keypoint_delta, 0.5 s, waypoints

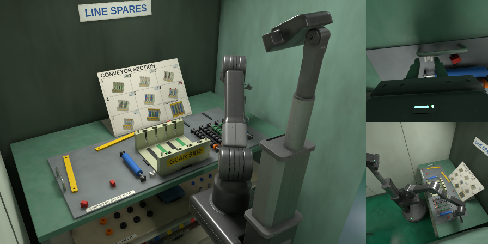R 309 813 1581, 0 100 0, 53 0 -85, 36. Base. Camera 873, 1 49 87, 100 -1 0

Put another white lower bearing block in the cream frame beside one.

R499524495502501501501501501 B500500500
